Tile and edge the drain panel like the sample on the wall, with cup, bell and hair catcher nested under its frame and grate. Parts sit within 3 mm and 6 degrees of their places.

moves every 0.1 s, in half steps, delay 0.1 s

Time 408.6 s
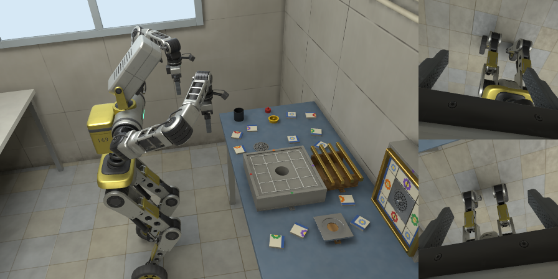C537 R478707557500600499510499400110e456664490 L443699628500600500510500400110e397650683

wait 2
L500500497497496500500
L498500491490490501500
L497498487484486500500e485506508
L497498481476480500500e478506508
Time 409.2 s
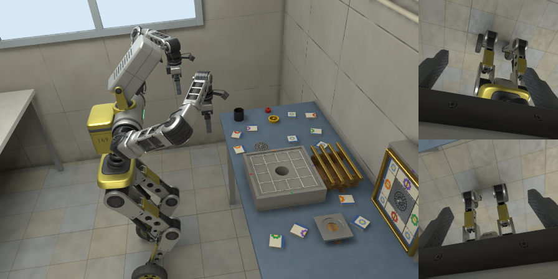C537 R478707557500600499510499400110e456664490 L443699626500600493516494401110e396651684

L498494473469474501500e474510512
L498490467463468503500e473514515
L502482463457462506500e469518516
L506472458450456507500e466524519
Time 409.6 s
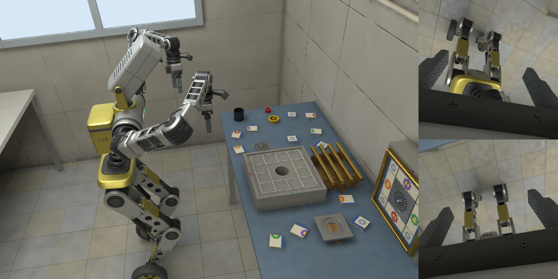C537 R478707557500600500510500400110e456664490 L442697620502596471535472411110e391653686

L510462457443450510500e463530522
L514450458435448514500e462534523
L521436463428446521500e463540524
L527420471420444527500e466546525
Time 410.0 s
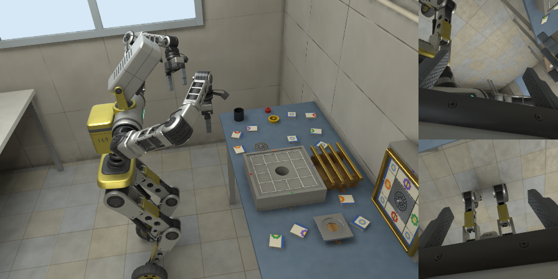C537 R478707557500600500510500400110e456664490 L445686610513569429571443458110e382661692

L535408482414444533500e469552525
L541400498408446541500e474558525
L547396520402450549500e481562524
L554400540397454556500e489566523
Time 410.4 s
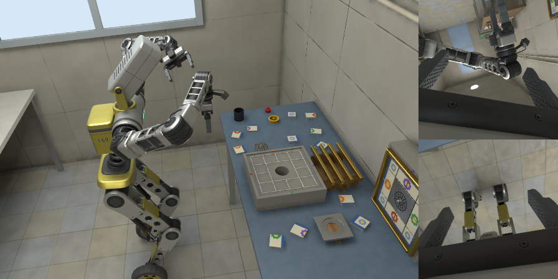C537 R478707557500600500510500400110e456664490 L454664610535518408590466527110e376673697

L560414559392460562500e494568521
L566434572389468571500
L571460578389478576500
L577492576390484583500
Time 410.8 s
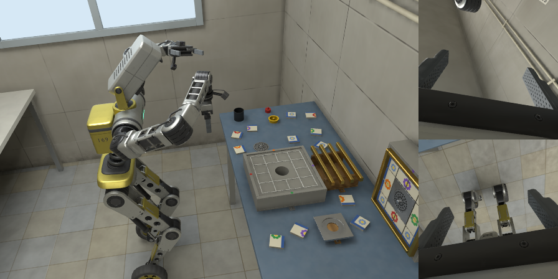C537 R478707557500600500510500400110e456664490 L466650622557476421580537547110e376684700

L581528565394490588500
L583560552402492588500
L583584549419486587500
Re500502500 L578604559439474582500e531522502
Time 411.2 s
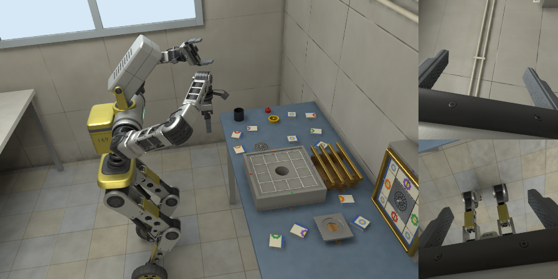C537 R478707557500600500510500400110e456664490 L487661637585477452521597491110e385699703

L568618571460466575500e520508501
L552624587474460573500e513500502
Re500496500 L532632589484460573500e508496501
L509630583488464569500e507496499
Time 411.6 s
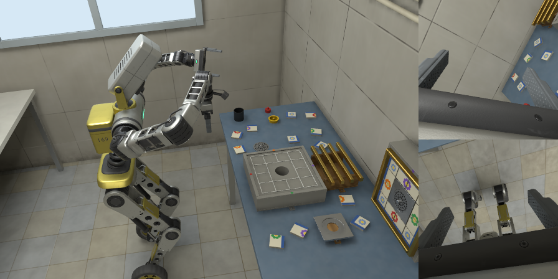C537 R478707557500600499510499400110e456664490 L498688653595521478473591468110e388699703

Re498500501 L487626573490468567500e506496500
L469622562493470568500e507496499
Re498498501 L455606555494474563500e507494499
L443600544494478563500e509496498
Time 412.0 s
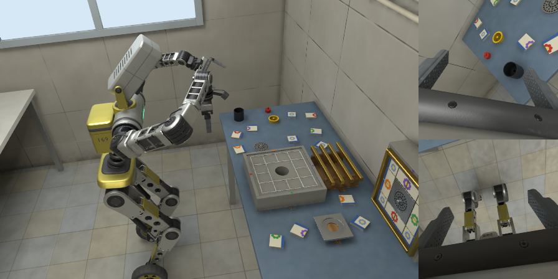C537 R478707557500600500510500400110e456663490 L494711666580559494445570455110e389699703

Re498500501 L435584538496480559500e507496499
L430572529496484556500e509496498
Re498500501 L429556525496486554500e506494500
L431546518497488548500e504494499
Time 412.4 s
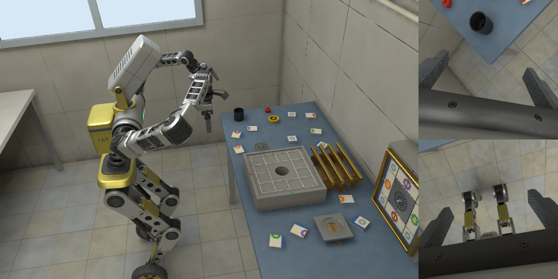C537 R478707557500600499510499400110e455663490 L480728674548588500427540444110e390698703

L434532515497490542500e502496499
Re503506500 L438526511497492540500e503494500
L445518511498494534500e504494499
L454512508498496528500e503496497
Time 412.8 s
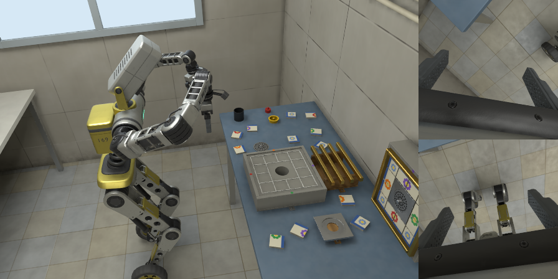C537 R478707557500600499510499401110e455664490 L466735677518598501423515438110e390697702

L463508506500498524500
L471504504500498518500
L481504503498498513500
L489502502498498507500
